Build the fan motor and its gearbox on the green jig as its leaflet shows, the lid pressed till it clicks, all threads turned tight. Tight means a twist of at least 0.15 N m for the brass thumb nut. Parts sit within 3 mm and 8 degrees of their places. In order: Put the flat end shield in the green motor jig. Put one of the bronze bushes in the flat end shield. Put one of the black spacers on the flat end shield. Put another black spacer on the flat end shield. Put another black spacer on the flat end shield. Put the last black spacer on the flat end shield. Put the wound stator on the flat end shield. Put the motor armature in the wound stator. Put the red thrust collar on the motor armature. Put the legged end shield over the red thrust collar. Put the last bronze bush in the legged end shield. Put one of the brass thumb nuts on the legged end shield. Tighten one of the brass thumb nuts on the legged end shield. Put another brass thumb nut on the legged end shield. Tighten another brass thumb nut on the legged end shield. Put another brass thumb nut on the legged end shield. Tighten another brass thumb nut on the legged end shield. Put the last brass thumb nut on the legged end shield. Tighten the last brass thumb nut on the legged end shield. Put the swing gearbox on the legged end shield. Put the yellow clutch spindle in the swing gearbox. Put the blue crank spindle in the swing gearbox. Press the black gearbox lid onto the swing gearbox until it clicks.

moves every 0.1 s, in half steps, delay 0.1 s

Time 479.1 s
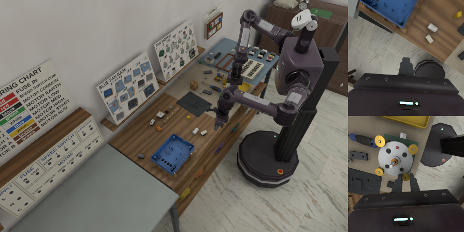C549 R585828588500600500585500447019e608721648 L540805481480598496521508597000e614730442

R501500502500610500500
R501500502500610500500e496524508
R501500502500610500500
R501500502500610500500e498510504
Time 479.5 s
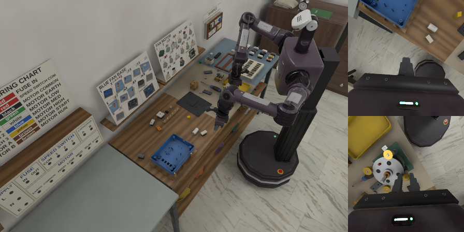C549 R585828588500600500518500402019e607727651 L540805481480598496521508597000e614730442

R501500502500610500500
R501500502500608500500
R501500502500608500500e497522502
R501500502500610500500
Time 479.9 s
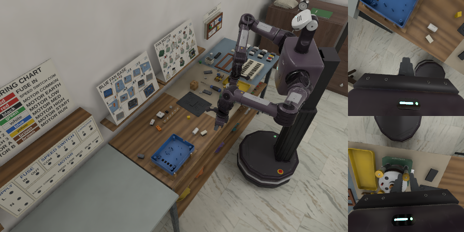C549 R585828588500600500440500420019e607730652 L540805481480598496521508597000e614730442

R501500502500610500500e498512501
R501500502500610500500e498506497
R501500502500610500500e498492494
R501500502500610500500
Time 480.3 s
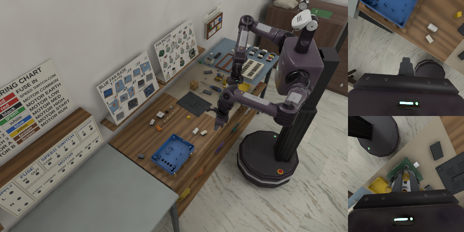C549 R585828588500600500400500491019e607731653 L540805481480598496521508597000e614730442

R501500502500608500500e498508497
R501500502500608500500e499494496
R501500502500610500500e498496494
R501500502500610500500
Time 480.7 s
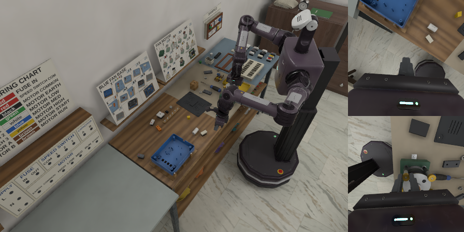C549 R585828588500600500426500567019e607731653 L540805481480598496521508597000e614730442

R501500502500610500500
R501500502500610500500e498520504
R503500500500584500500
R503500500500540500500
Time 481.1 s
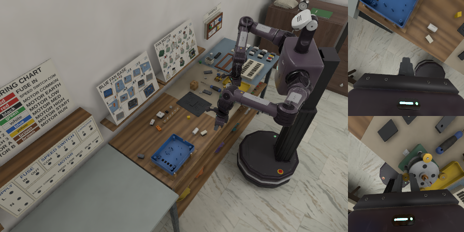C549 R585828588500600500490500599019e607734654 L540805481480598496521508597000e614730442

hold
hold
R503500500500500500510
hold
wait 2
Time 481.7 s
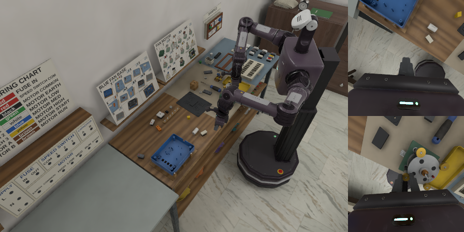C549 R585828588500600500508500600019e607735654 L540805481480598496521508597000e614730442

hold
R501500502
R502500503500492500500
R502500503500454500500
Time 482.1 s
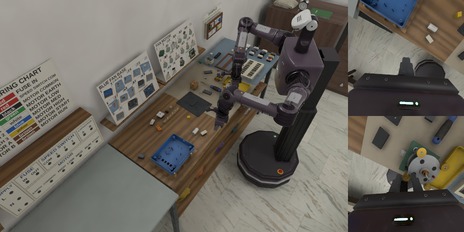C549 R585829588500600500505500600029e607735654 L540805481480598496521508597000e614730442

R502498503498412501500e501482494
R503498500498394501500
R503498500500390500500
R503500500500390500500e499478488
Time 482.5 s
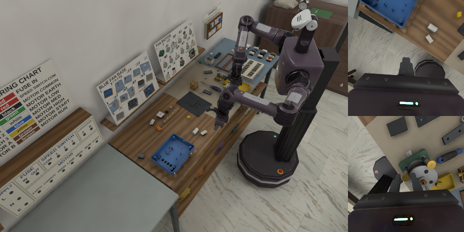C549 R585829588500600500437500578029e607732653 L540805481480598496521508597000e614730442

R501500502500390500500
R502498503500390500500
R502498503500390500500e500476490
R504498502500390500500
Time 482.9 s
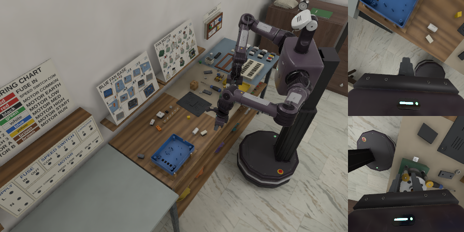C549 R585829588501600500400501506029e607726651 L540805481480598496521508597000e614730442

R503498500498390501500
R503500500498390501500e501476484
R502500503500390500500
R501498502501392502500
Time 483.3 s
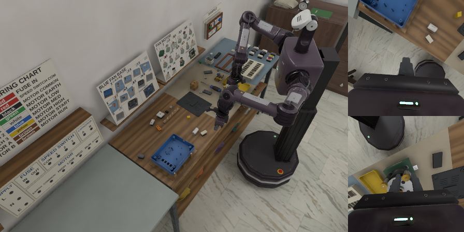C549 R585829588501600500429501429029e607721648 L540805481480598496521508597000e614730442

R501498502498392501500e503476483
R504498502498390501500
R501498502498390501500
R501498502500390500500e502476479
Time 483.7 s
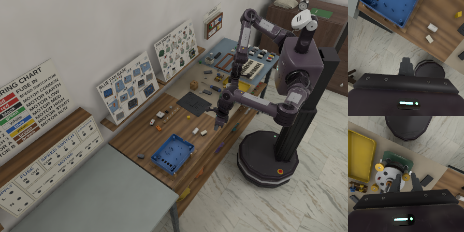C549 R585829588500600500504500400029e608716645 L540805481480598496521508597000e614730442

R502500503500390500500
R503498500500390500500e499496496
R503498500498390501500
R502500503498392501500e498504501
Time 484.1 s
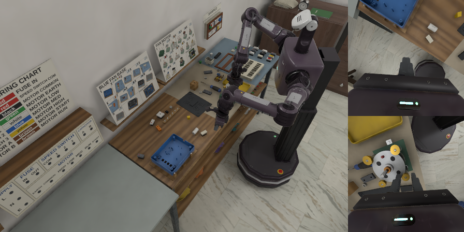C549 R585829588500600500570500428029e609713642 L540805481480598496521508597000e614730442

R502500503500390500500e497504500
R501498502500390500500e497506500
R503498500500390500500
R503498500498390501500e499502498
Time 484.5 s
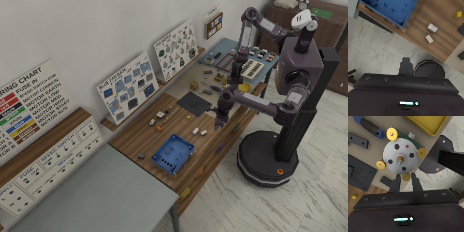C549 R585829588500600500599500514029e609713642 L540805481480598496521508597000e614730442

R503498500498390501500
R502500503500392500500
R502500503501392502500
R503498500500398500500
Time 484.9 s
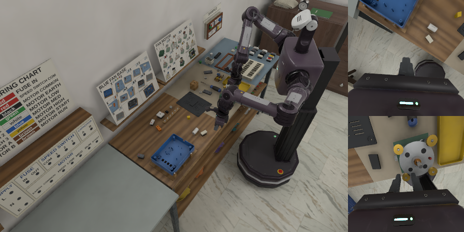C549 R585829588500600500557500582029e609710640 L540805481480598496521508597000e614730442

R503498500500404500500e508468463
R501498502500432500500e512458452
R502498503500472500500
R502498503500494500500
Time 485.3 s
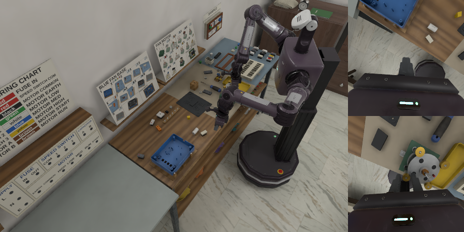C549 R585828588500600500511500599029e611704633 L540805481480598496521508597000e614730442

R502500503
hold
hold
R503498500498500501471
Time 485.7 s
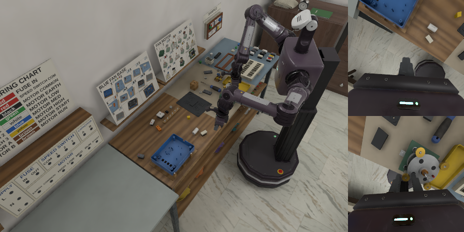C549 R585829588500600500510500599029e611703633 L540805481480598496521508597000e614730442

hold
hold
hold
R501500502
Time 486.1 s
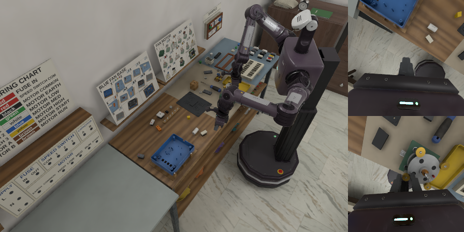C549 R585828588500600500510500599020e612703633 L540805481480598496521508597000e614730442

hold
R501500502500512500500
R501500502500552500500
R501500502500590500500
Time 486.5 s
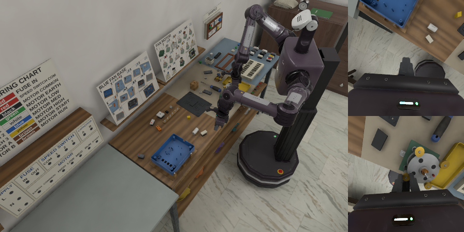C549 R585828588500600500519500598019e611703633 L540805481480598496521508597000e614730442

R502500499500606500500e483546542
R503500500500610500500e481564553
R501500502499608498500
R501500502499608498500
